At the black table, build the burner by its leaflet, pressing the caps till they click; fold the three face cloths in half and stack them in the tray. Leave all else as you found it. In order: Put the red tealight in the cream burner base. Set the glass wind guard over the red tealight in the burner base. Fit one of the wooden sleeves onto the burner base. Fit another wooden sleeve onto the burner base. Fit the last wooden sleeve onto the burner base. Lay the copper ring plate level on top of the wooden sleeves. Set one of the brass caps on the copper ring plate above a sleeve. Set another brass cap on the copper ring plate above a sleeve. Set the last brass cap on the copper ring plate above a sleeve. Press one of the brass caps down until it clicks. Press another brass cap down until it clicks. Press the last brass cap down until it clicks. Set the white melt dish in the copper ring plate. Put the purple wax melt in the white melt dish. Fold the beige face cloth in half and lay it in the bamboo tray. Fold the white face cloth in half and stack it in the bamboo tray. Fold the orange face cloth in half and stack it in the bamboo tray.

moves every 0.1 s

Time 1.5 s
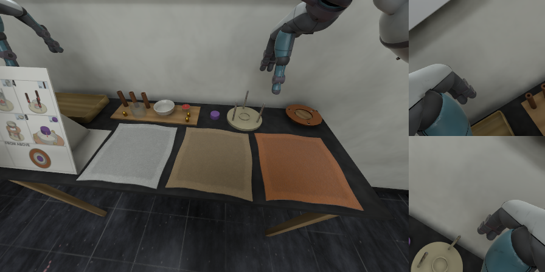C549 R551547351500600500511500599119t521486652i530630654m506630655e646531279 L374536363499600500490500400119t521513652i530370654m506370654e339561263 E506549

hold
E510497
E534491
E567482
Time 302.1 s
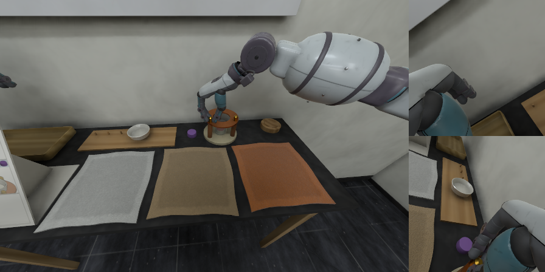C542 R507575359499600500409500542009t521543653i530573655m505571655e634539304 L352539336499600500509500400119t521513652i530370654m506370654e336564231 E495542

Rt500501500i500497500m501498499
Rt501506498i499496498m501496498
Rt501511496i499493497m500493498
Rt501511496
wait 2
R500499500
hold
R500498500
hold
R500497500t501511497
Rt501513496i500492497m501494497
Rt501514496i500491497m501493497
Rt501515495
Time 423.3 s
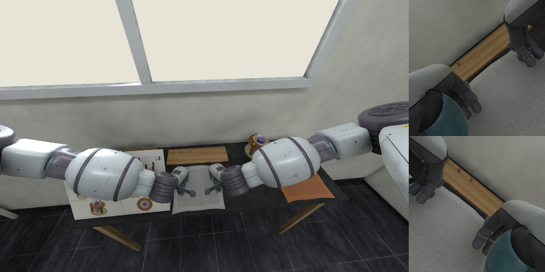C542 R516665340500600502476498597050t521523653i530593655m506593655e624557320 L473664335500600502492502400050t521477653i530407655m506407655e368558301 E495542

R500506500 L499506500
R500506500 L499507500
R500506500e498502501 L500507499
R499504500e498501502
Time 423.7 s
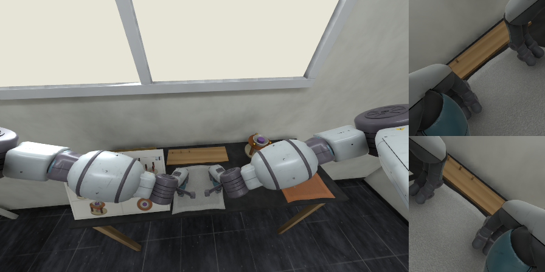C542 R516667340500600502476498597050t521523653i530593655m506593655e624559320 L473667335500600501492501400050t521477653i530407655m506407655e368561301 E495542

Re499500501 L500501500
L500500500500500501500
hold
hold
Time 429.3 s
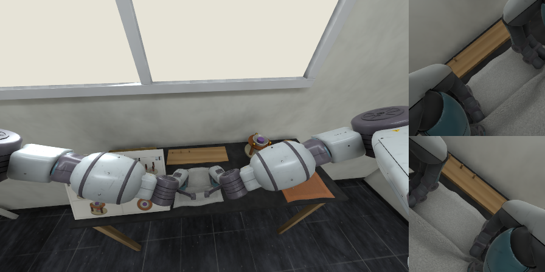C542 R515669341500600502476498597010t523547651i530575653m506579653e623561320 L473669335499600502492502400006t523452650i530428653m506423653e369562301 E495542

Ri500502501m500500501 Lt499506502
Rt499494501 Lt499508502i500496501m500499501
Rt499493502i500501501m500499501 Li500494502m500498501
Rt499496501i500502501m500501501 Lt499504501i500497501m500499500
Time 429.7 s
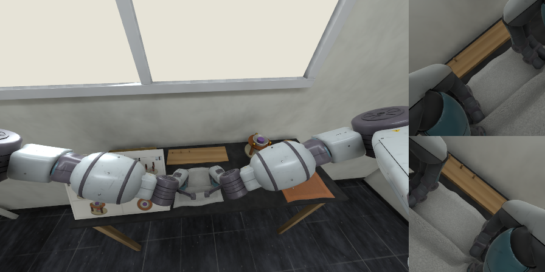C542 R515669341500600503476498597011t522545652i530575654m506579654e623561320 L473669335499600502492502400008t522454651i530427653m506423653e369562301 E495542

R501503499t499501500i500499500m499500500 Lt500500501i500500501m500501500
Rt500506499i500497499m500499500 L499503500t500498500i500501500
Rt500510497i500494498m500496499 Lt500493498i500504498m500503499
Rt501513495i500491497m500495498 Lt501488496i499508497m500505498
Rt501517494i500488496m500493498 Lt501484495i499510497m500506498
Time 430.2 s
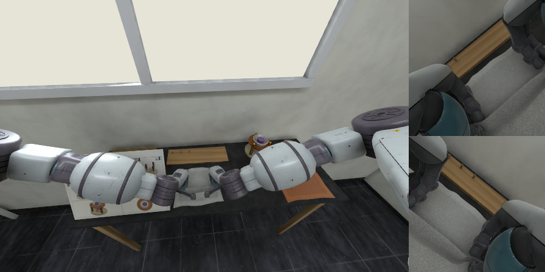C542 R515669341500600503476498597006t523549651i530575654m506578654e623561320 L473669335499600502492502400004t522451650i530428653m506425653e368562301 E495542

Rt501516494 L500502500t501485495i500510497
Ri499488496 Li500511497m500504499
R500503500t501515494i499487495m501495498 Lt502485494i500512496m500504499
Rt501516494 L499503500
Lt502484494m500504499
Ri500487496 Li499512496
Li499513496
Lt501484494m501504499
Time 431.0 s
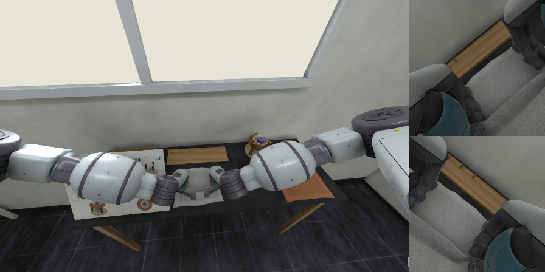C542 R515669341500600502476498597003t523551651i530574654m506575653e623561320 L473669335499600502492502400000t522450651i529429654m506430652e368562301 E495542

R500504500m500495499 Lt502483494
Ri499486495 Li500513495m500504499
Lt502482493i500514495
Rt501517493m500495498 Lm500505498
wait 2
R501502499 L500502500
R501500500 L500499500
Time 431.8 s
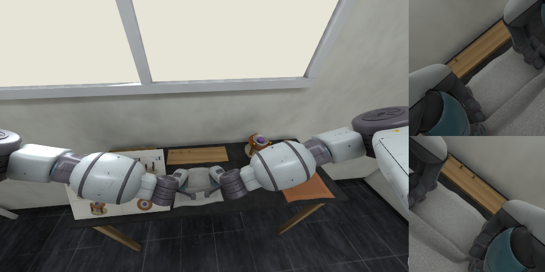C542 R515669340500600502476498597003t523551651i530574654m506574653e623561320 L473669335499600502492502400000t523449651i530429654m506430653e368562301 E495542

R501496500 L500496500
R501492500 L500493501
R501489500 L501489501
R502488500 L501486500
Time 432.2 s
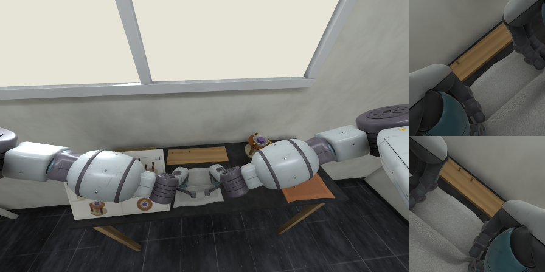C542 R516665340500600502476498597003t523551651i530574654m506574653e624559319 L473665335499600502492502400000t523449651i530429654m506431653e368561301 E495542

R502486500e504488499 L501485500e499489501
R501484500499500500500e503486499 L501484500e499487501
R501482501m500495498e504486499 L501483501499499500500e498487501
R501482501e505487498 L501482500e498488500
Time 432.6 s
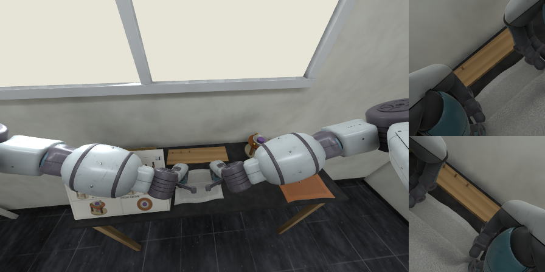C542 R516658341500600501476499597003t522551651i530574654m506574653e626554319 L474657335499600501493501400000t523449651i530429654m506431653e367556301 E495542

R501481500499500500500e505487498 L501481500e498487500
R502479501e506485497 L502479501e498486500
R502479501e505486497 L502479501499500500500e498486499
R501478500e505485497 L501478501e497485499
